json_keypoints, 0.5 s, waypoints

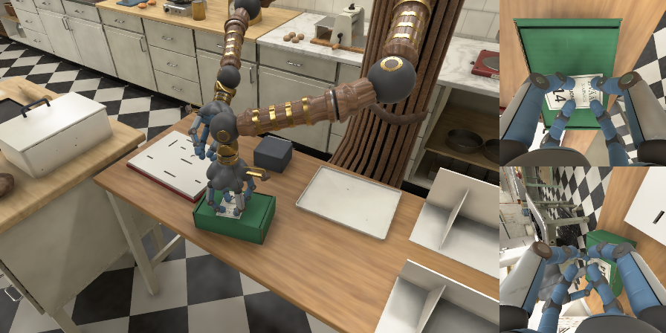R 777 350 191, 44 72 -54, -80 4 -59, 32, tips 0 -26 179, 26 0 179, 0 26 179, -26 0 178. L 728 502 94, 0 1 -100, -22 98 0, 44, tips 0 32 179, 32 0 178, 0 -32 179, -32 0 178. Base. Camera 821 1230 863, -16 -75 -65, -97 23 -3
{"right": {"points": [724.5, 264.2, 256.4, 797.8, 349.0, 206.5, 756.0, 351.1, 175.7], "thumb": [0.0, -25.8, 178.9], "index": [26.2, 0.0, 179.2], "middle": [-0.4, 25.7, 178.8], "ring": [-25.6, -0.3, 178.4]}, "left": {"points": [727.8, 501.1, 214.4, 721.4, 533.2, 94.5, 735.3, 470.4, 94.2], "thumb": [0.0, 32.2, 178.6], "index": [31.6, 0.4, 178.3], "middle": [0.1, -31.7, 178.5], "ring": [-32.0, 0.3, 178.5]}, "base": [0.0, 0.0, 0.000]}

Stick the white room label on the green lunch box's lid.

{"right": {"points": [723.5, 263.8, 257.5, 796.7, 348.7, 207.6, 755.1, 350.8, 176.9], "thumb": [0.0, -25.9, 178.9], "index": [26.7, -0.1, 179.1], "middle": [-0.4, 26.0, 179.3], "ring": [-25.0, 0.0, 178.1]}, "left": {"points": [717.1, 485.2, 206.5, 710.2, 516.6, 86.5, 724.3, 453.8, 86.5], "index": [31.8, 0.4, 178.3], "middle": [0.1, -31.8, 178.5], "ring": [-32.2, 0.5, 178.6]}}
